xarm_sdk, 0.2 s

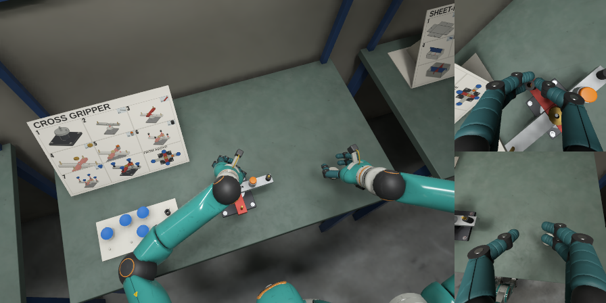R 466 -301 171, 62 8 -78, 13 -99 0, 36, tips 0 -27 146, 12 26 146, -12 26 147. L 573 -3 132, 57 -23 -79, -64 -72 -26, 4, tips 0 15 145, 12 -1 144, -12 -13 146. Base. Camera 198 133 1108, 39 -13 -91, -30 -95 1
right.set_servo_cartesian([465.9, -301.2, 170.7, 179.8, -38.4, 7.5])
right.set_gripper_position(245)
right.move_thumb(0.0, -27.3, 145.7)
right.move_index(11.5, 26.3, 146.5)
right.move_middle(-11.5, 26.0, 146.6)
left.set_servo_cartesian([573.2, -3.5, 132.4, -162.0, -34.2, -51.8])
left.set_gripper_position(29)
left.move_thumb(0.0, 14.5, 144.6)
left.move_index(11.5, -1.3, 144.0)
left.move_middle(-11.5, -12.6, 146.5)
base.move(0.0, 0.0, 0.0)

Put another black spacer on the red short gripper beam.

right.set_servo_cartesian([465.7, -301.0, 170.5, 179.8, -38.4, 7.5])
right.set_gripper_position(247)
right.move_index(11.5, 26.0, 146.4)
right.move_middle(-11.5, 25.9, 146.7)
left.set_servo_cartesian([573.8, -3.5, 127.0, -162.0, -34.2, -51.8])
left.set_gripper_position(0)
left.move_thumb(0.0, 8.6, 142.3)
left.move_index(11.5, -1.4, 143.5)
left.move_middle(-11.5, -4.3, 143.5)
base.move(0.0, -0.1, 0.0)
